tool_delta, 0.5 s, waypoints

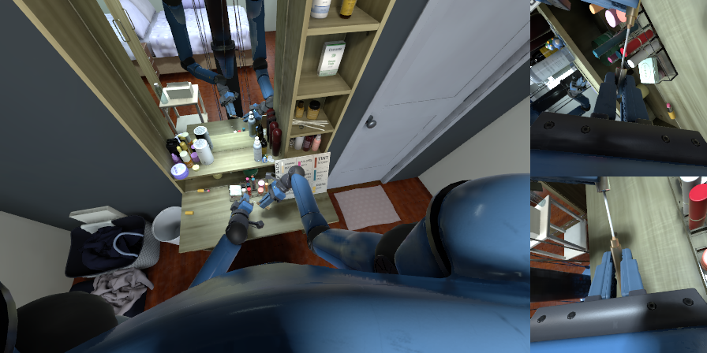R -12 806 348, -69 61 -40, -18 39 91, 13. L -92 743 350, 3 53 85, -63 67 -40, 13. Base. Camera 893, 0 85 53, 100 0 0

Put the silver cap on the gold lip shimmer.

R500500500500500500487 L535500508500500500487 B500500500
